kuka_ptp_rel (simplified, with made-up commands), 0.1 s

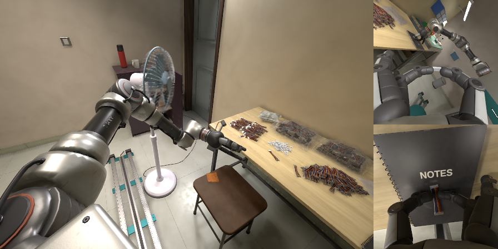R joints 89 37 -118 65 100 -67 147, 686 -440 763, -4 -6 -100, -52 -85 7, 7, tips 0 -13 128, 23 91 138, 0 11 131, -23 91 138. L joints 101 41 -147 92 44 63 173, 602 135 970, 1 -100 -2, -65 -2 76, 11, tips 0 17 129, 23 -86 140, 0 -11 132, -23 -87 141. Torso joints 635. Base. Camera 121 53 1384, 67 49 -55, 59 -81 0

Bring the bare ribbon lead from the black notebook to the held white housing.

R: GRIP(0.0)
L: GRIP(0.0)
